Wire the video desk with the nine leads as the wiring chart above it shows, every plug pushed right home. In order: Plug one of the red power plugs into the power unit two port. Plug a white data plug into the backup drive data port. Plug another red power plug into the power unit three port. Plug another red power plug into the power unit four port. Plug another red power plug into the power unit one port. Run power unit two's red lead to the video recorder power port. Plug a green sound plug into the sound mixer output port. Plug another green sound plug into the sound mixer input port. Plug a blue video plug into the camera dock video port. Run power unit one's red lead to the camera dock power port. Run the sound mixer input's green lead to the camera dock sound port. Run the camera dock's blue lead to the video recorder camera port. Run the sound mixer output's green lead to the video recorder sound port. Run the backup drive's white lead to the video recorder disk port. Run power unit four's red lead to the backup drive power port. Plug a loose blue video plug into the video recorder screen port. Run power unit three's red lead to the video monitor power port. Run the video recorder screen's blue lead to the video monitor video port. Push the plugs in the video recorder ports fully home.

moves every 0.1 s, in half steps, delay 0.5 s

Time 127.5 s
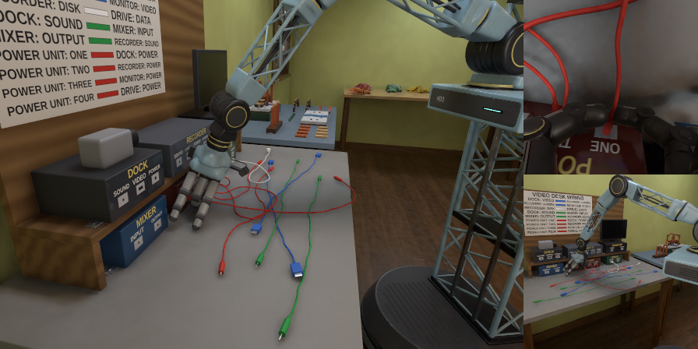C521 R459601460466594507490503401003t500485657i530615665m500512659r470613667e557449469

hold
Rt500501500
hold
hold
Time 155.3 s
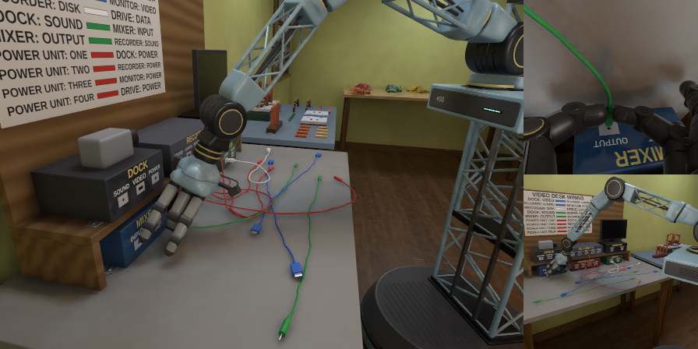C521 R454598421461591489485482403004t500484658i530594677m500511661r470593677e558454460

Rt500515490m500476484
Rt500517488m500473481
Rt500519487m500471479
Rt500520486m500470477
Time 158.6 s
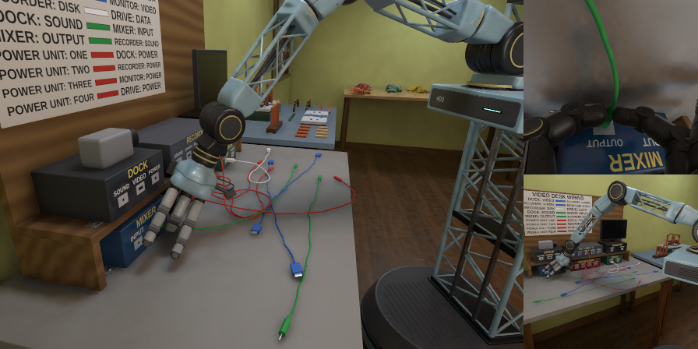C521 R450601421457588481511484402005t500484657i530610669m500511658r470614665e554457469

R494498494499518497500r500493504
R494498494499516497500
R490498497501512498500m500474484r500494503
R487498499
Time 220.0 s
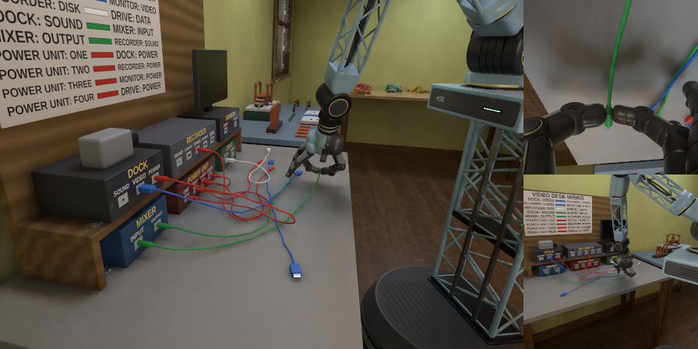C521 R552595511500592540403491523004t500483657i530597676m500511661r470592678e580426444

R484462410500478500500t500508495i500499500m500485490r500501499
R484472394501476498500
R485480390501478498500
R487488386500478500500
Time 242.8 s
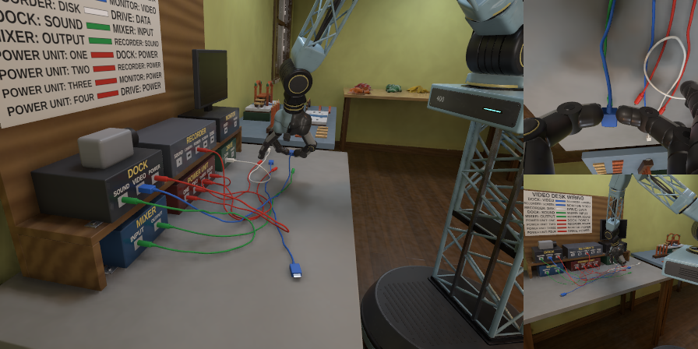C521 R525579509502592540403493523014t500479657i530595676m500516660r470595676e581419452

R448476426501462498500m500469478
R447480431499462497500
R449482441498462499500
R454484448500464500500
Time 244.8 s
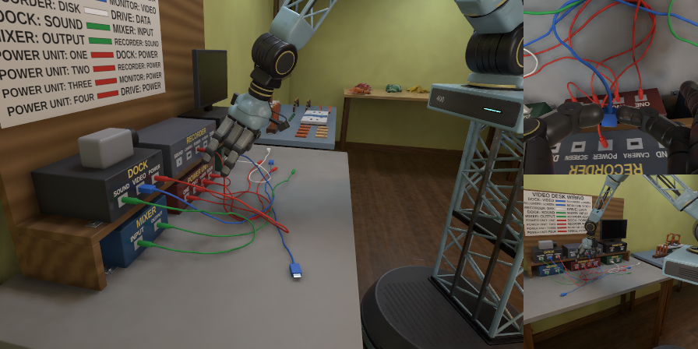C521 R485568466466593516461502408013t500480658i530594676m500516661r470595676e581414464

R466504508
Rt500518490m500472481r500499500
Rt500517490i500499500
R501500498t500514492i500496502m500477485r500496502
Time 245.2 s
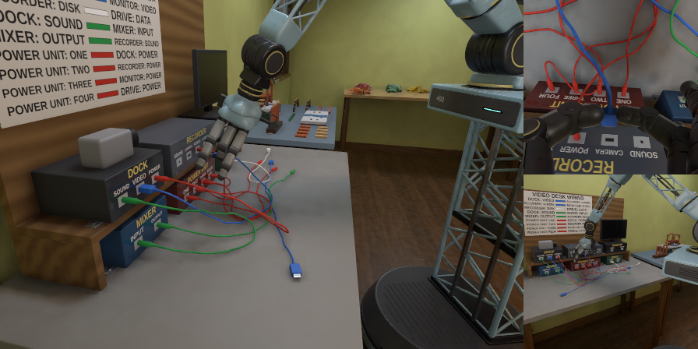C521 R476569465464593509482503402013t500480658i530594676m500516661r470595676e576416473

Rt500511494i500495502m500482489r500495502
Rt500509495i500498501m500484491r500498501
Ri500501500r500501500
R492498502
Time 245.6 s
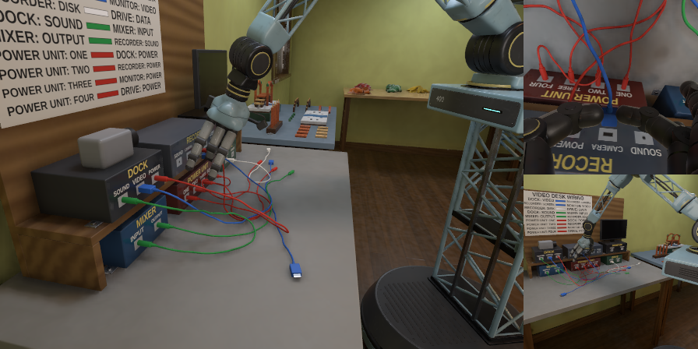C521 R470570466464593508485503401013t500480658i530594676m500516661r470594676e572420479

R476498505498502499500i500502499r500502499
R470500508
R472500509
R479498504
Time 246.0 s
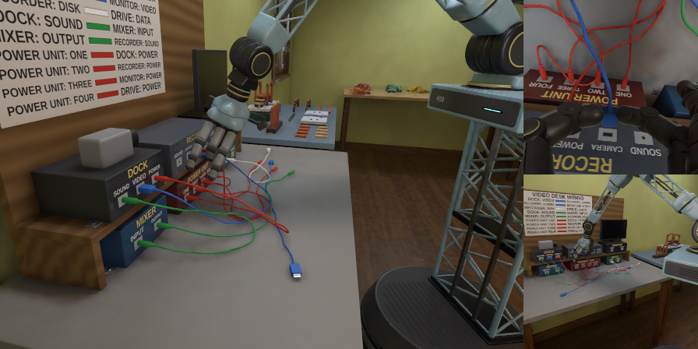C521 R470570466463593508485503401014t500479658i530591678m500516661r470590678e572420478

R483498502
R485500503499498502500i500501499r500501499
R483500506499496502500
R482498503499494502500t500510495m500483490
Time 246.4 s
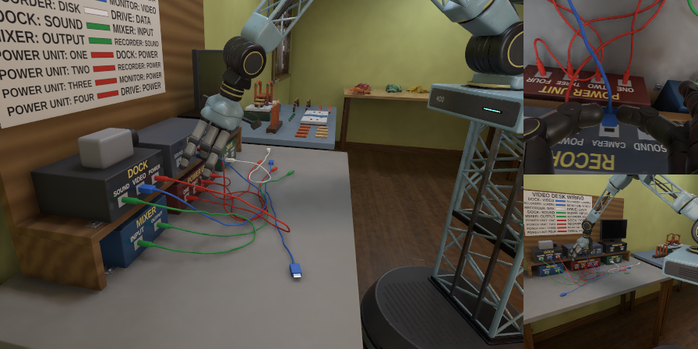C521 R465570468464593508484502401014t500479658i530593677m500516661r470593677e569423481

R478500501t500512494i500501500m500480488r500501500
R480502498500498500500t500514493m500477486
R483502497500498500500t500516492m500474483
Rt500517491m500471481
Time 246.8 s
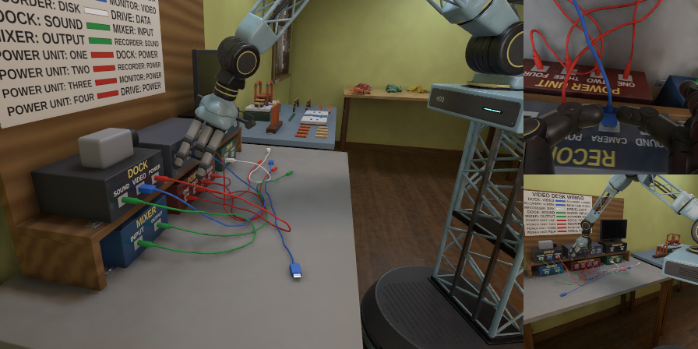C521 R462570468464593507486502401014t500479657i530593676m500516661r470593676e568425483

Rt500519489m500469478
hold
hold
R482500499
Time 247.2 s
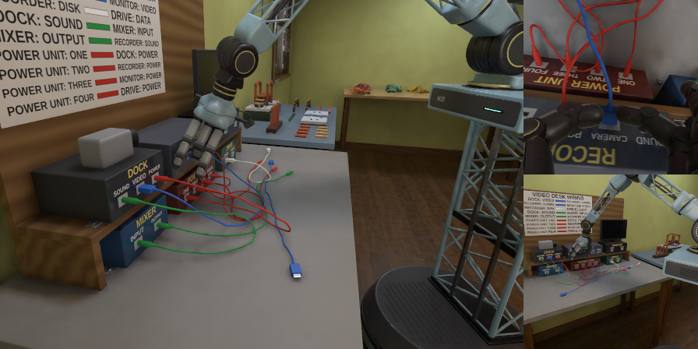C521 R461570468464593507487502401014t500479657i530595676m500516661r470595676e567425484

hold
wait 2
R491500500t500517491m500471481
R498498499t500508496m500486492
Rt500499500m500499500
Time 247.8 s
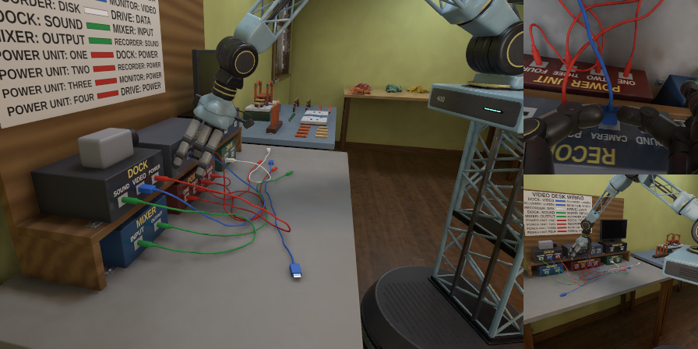C521 R461569468463593506488502401014t500480657i530595676m500516661r470595676e567425484

R498500499m500501500
R497500501t500499500
Rt500499500m500501500
Rt500498500m500502500
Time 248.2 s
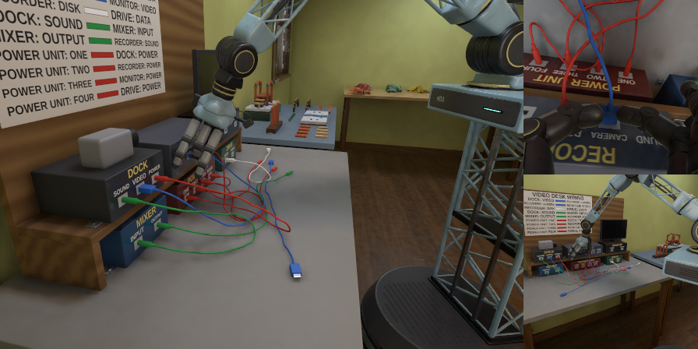C521 R461569468463593506488502401014t500480657i530595676m500516661r470594676e567425484

Rt500494500i500506497m500506499r500506497
Ri500516491r500508496
Rt500497501i500520488m500503499r500524486
Rt500500501i500519488r500529480
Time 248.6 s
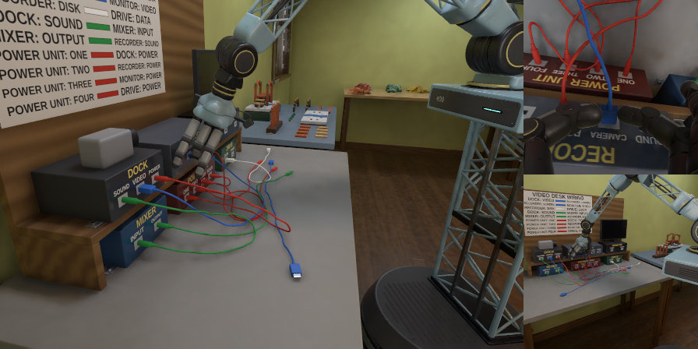C521 R461569468463593506488502401017t500478657i530595676m500518662r470594676e567425485

R503502499t500501501i500515490r500520485
R509508500501504498500i500509493r500508493
R513512501502506497500t500501500i500504496
R514514499503506495500i500503497
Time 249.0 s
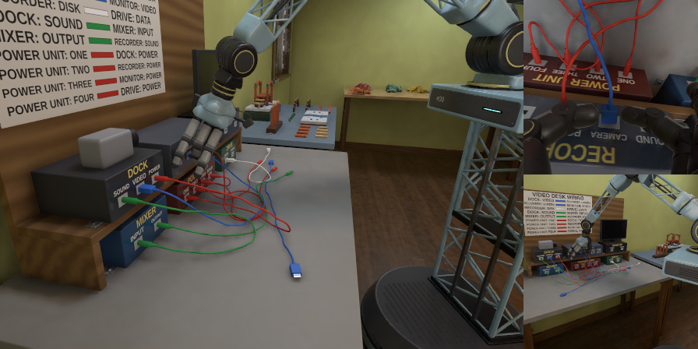C521 R461569468463593506488502401026t500474657i530605671m500523661r470601673e567425485

R513512498501506494500t500503500i500504496m500497500
R505508499t500505500m500495500
Rm500495500
R497502501t500504500m500495499
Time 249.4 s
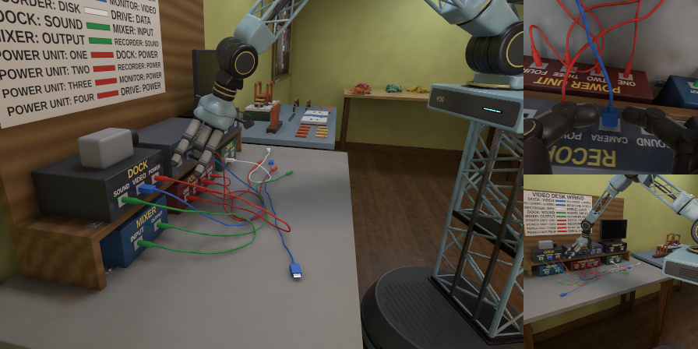C521 R462571468464593507486502401025t500474658i530621661m500523660r470624657e567425483

R497500501t500503500m500495499
R497500501t500503500m500497500
R497498501t500501500m500500501
R497500501t500502499i500504497m500495498r500498502
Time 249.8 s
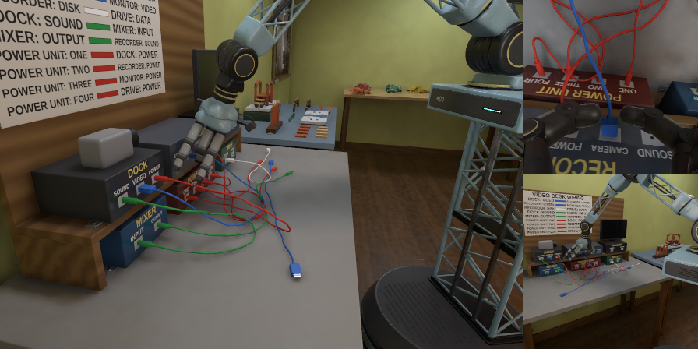C521 R464572468467594509483503401019t500478658i530620661m500520660r470624657e567426482

R495498501t500499500i500505496m500499500r500501500
R491498500t500501499m500498499
R489496499t500504498i500499501m500493497r500496503
R486496497t500506498i500493506m500491496r500491507
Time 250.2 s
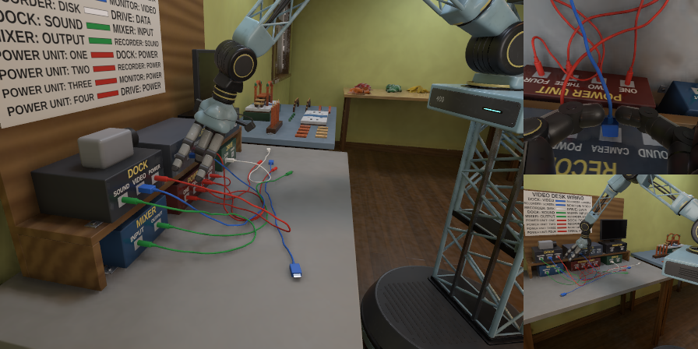C521 R463573468467594509483503401011t500481658i530620661m500515660r470624657e566427482

R485496498t500505498i500490508r500490508
R483496502i500490508m500493497r500494505
R482496503t500503499i500492506m500495498r500497502
Ri500494504m500497499r500499501
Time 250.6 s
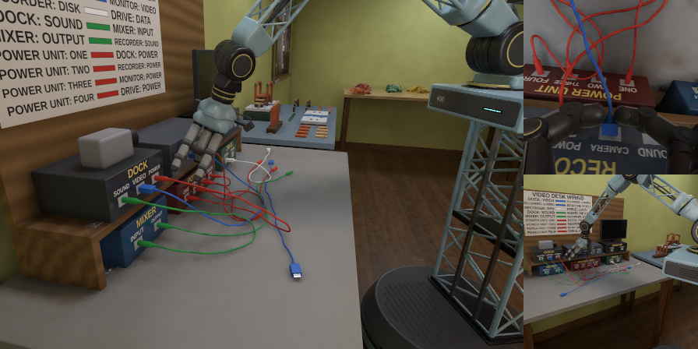C521 R462572468468594509483503401008t500482657i530623659m500513659r470623659e566427483

R487496502t500502499i500498501
R500496500t500501500i500505496m500501500r500506496
R508498498t500498501i500511492m500504501r500508494
R507498500500500500500t500496501i500512491m500506501r500508494
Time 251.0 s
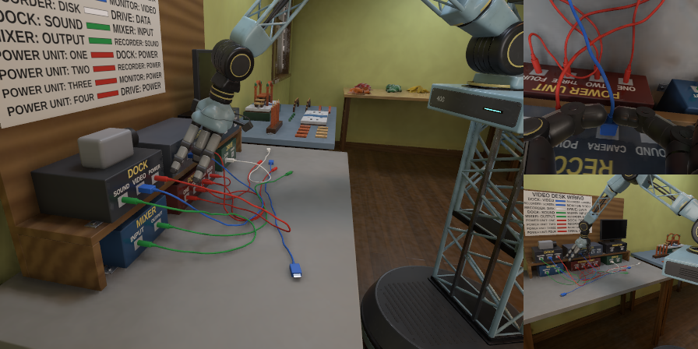C521 R462572467468594509483504401005t500483657i530613667m500512658r470610669e566428482

Ri500510491m500506501r500508494
Rm500503500r500507494
Ri500504496m500501500
R503494499i500503497r500505496
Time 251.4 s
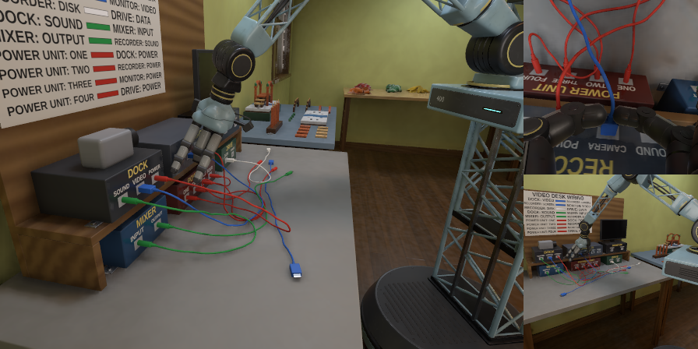C521 R462572467467594509483503401007t500483657i530612667m500513659r470612667e566427482

R511480497i500503497r500504496
R524464498500504500500t500498500m500502500
R543452501500514500500i500503497
R553452512499526502500i500503497
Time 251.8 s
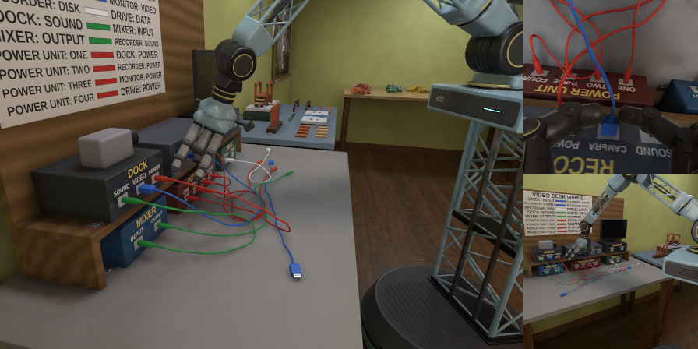C521 R463572467467594509483503401016t500480658i530620661m500518660r470621661e566427482

R558470524497534501500i500503497
R557492537497538501500i500503497
R557508546497538501500i500504496
R559514550499538502500
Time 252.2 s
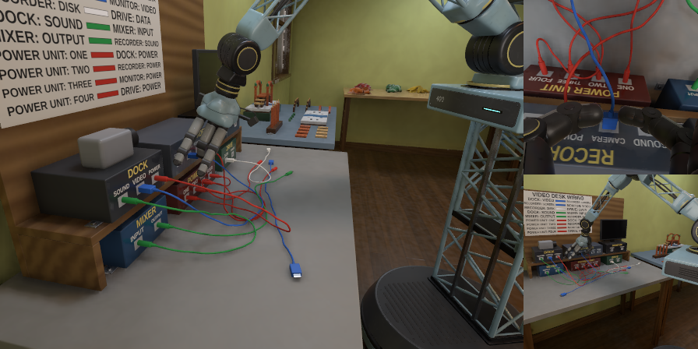C521 R468566467467594510479503402018t500478658i530618663m500520660r470624657e571420480

R561520555500540500500i500506495
R561524558500538500500
R564528562500538500500
R568530566499538502500i500505496
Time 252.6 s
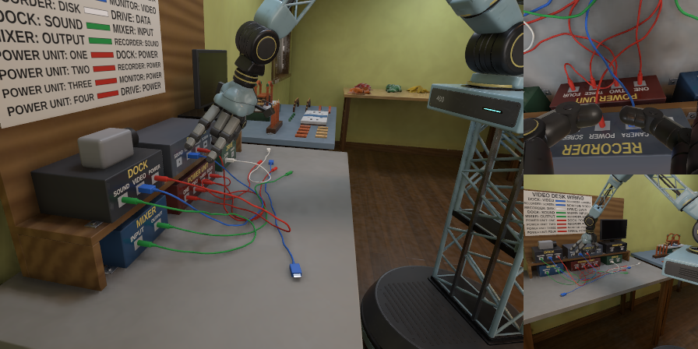C521 R478562473468594515457501410019t500478658i530616665m500520660r470625657e578413476

R572532571501540503500i500505496
R571532573501540503500i500505496
R566530570502538501500i500504496
R558528568500538500500
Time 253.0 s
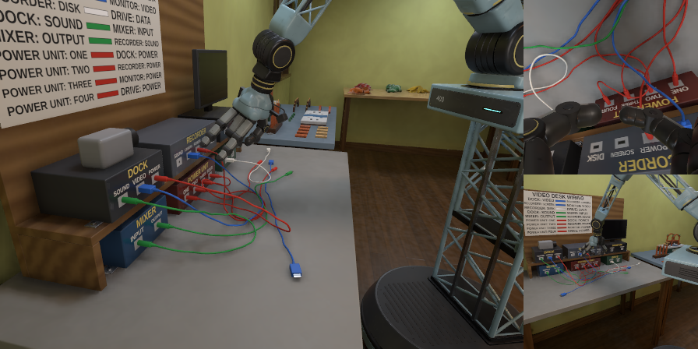C521 R493567487473593524431499428020t500478658i530618663m500520660r470625657e582411469

R549526560501538503500
R538524554501538503500
R533522547502538501500
R529518546502540501500
